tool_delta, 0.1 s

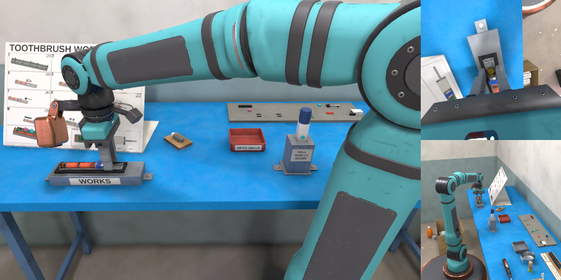R -243 408 563, 0 100 0, 1 0 -100, 24. Camera 460, 0 53 85, 100 0 0

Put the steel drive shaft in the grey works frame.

R507496481500500500500
